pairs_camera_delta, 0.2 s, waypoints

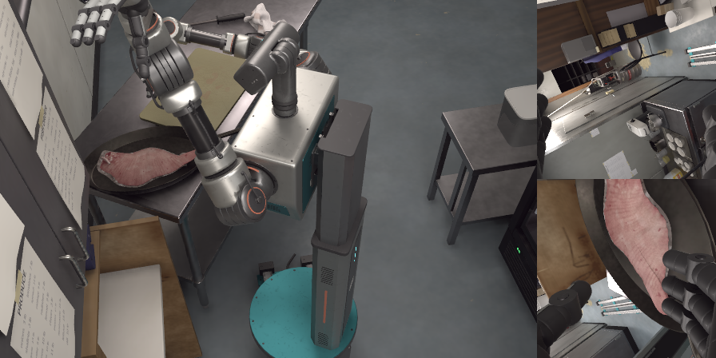R -400 -300 2037, -25 96 13, 32 -4 95, 59, tips 0 -39 145, 23 38 147, 0 38 146, -23 38 146. L -247 -207 946, -4 98 -18, 38 18 91, 126, tips 0 76 145, 23 -74 147, 0 -74 147, -23 -74 147. Base. Camera 2362, -5 -65 -76

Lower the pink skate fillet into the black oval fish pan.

done
